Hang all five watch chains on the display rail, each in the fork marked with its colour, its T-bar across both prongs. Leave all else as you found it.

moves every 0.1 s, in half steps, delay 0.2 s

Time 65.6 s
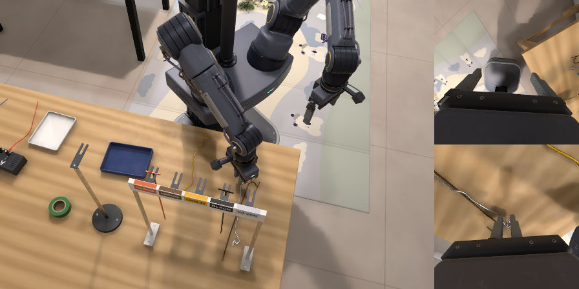C558 R532770387500600500450500587014e488663435 L594739432500600500424500435110e596659511

R498520504500502500500
R500510502
R500506504500500500486
hold
hold
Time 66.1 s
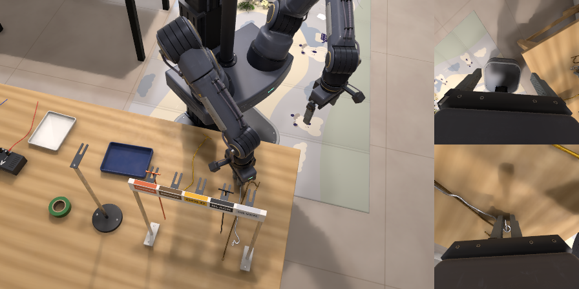C558 R531773387500600500451500587014e488664433 L594739432500600500424500435110e596659511

hold
hold
hold
hold
hold
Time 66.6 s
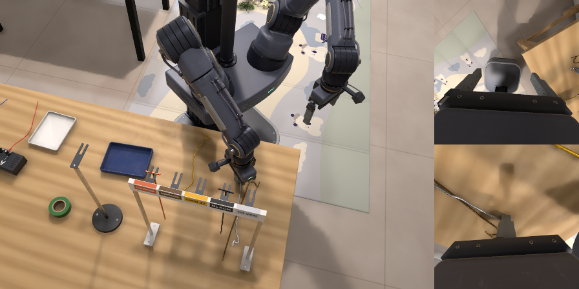C558 R532773387501600500451501587000e488664433 L594739432500600500424500435110e596659511

hold
R500500504
R500494504500500502514
R496490502
R492490500
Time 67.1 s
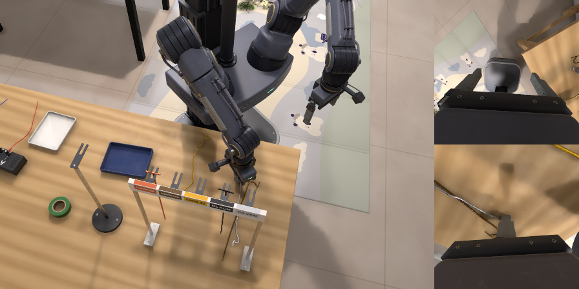C558 R531772387500600500451500587000e488663433 L594739431500600500424500435110e596659511

R488494498
R488498498
hold
hold
hold
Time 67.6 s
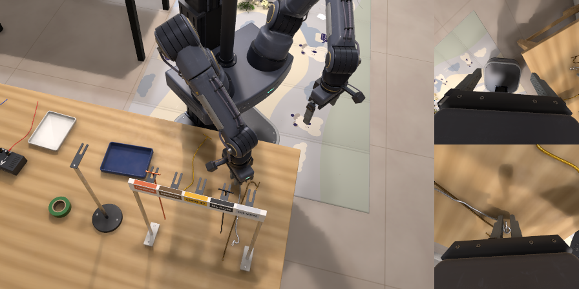C558 R529771386500600500451500587014e487663434 L594739432500600500424500435110e596659511

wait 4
R500500502
hold
hold
hold
R498506502500504500500
R496510500500508500500
R494512500
R496512502
hold
